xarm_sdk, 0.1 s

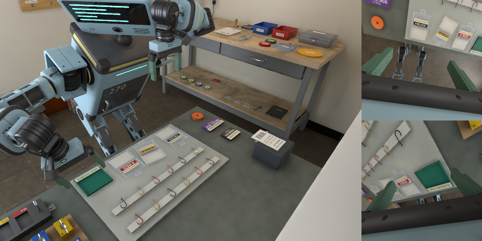R 485 -426 120, 9 37 -93, -35 -86 -37, 110. L 431 -29 317, 0 0 -100, 0 -100 0, 110. Base. Camera 1045 -602 687, -56 60 -57, 72 69 2
right.set_servo_cartesian([484.9, -426.4, 120.0, -158.1, 3.1, -21.0])
right.set_gripper_position(850)
left.set_servo_cartesian([431.4, -28.6, 317.1, -180.0, 0.0, 0.0])
left.set_gripper_position(850)
base.move(0.0, 0.0, 0.0)

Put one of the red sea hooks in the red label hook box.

right.set_servo_cartesian([503.3, -395.0, 118.8, -159.2, 3.3, -15.9])
left.set_servo_cartesian([431.4, -28.6, 317.4, -180.0, 0.0, 0.0])
base.move(-0.1, 0.0, 0.0)
